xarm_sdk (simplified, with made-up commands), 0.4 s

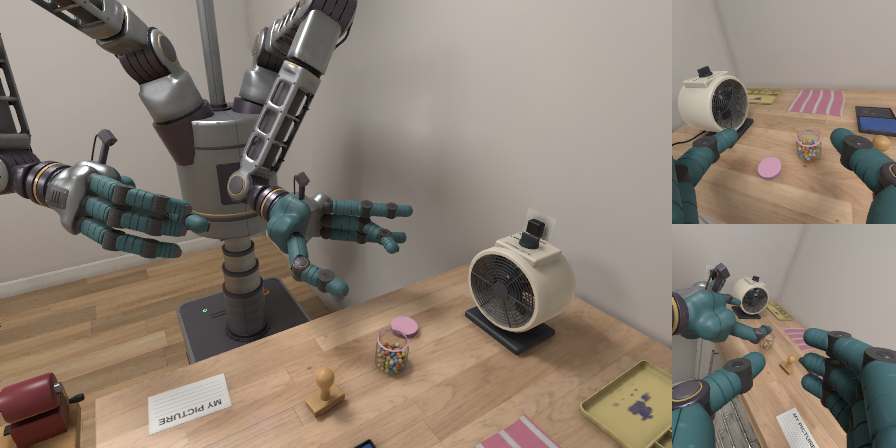R 725 -263 261, 66 72 -20, 73 -57 38, 51, tips 0 -41 232, 37 39 234, 0 39 234, -37 39 234. L 847 36 157, 91 35 -21, 33 -94 -12, 131, tips 0 81 232, 37 -161 209, 0 -79 235, -37 -157 213. Camera 1380 -328 567, -78 44 -45, 49 87 0
right.set_servo_cartesian([725.0, -263.4, 261.0, 118.1, -64.6, 111.5])
right.set_gripper_position(217)
right.move_thumb(0.0, -41.1, 231.5)
right.move_index(36.8, 38.6, 234.5)
right.move_middle(0.0, 38.6, 234.5)
right.move_ring(-36.8, 38.6, 234.5)
left.set_servo_cartesian([846.7, 35.8, 157.4, -149.6, -75.9, -10.4])
left.set_gripper_position(554)
left.move_thumb(0.0, 81.2, 231.8)
left.move_index(36.8, -161.5, 209.2)
left.move_middle(0.0, -78.5, 234.8)
left.move_ring(-36.8, -157.3, 212.8)

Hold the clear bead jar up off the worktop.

right.set_servo_cartesian([745.3, -259.5, 251.3, 120.2, -61.6, 114.2])
right.set_gripper_position(219)
right.move_thumb(0.0, -41.6, 231.7)
right.move_index(36.9, 38.3, 234.1)
right.move_middle(0.0, 38.3, 234.1)
right.move_ring(-36.9, 39.3, 234.1)
left.set_servo_cartesian([868.7, 6.4, 92.1, -149.2, -74.1, -8.9])
left.set_gripper_position(557)
left.move_thumb(0.0, 81.7, 232.5)
left.move_index(36.9, -165.7, 205.0)
left.move_middle(0.0, -79.0, 234.8)
left.move_ring(-36.9, -164.6, 206.9)
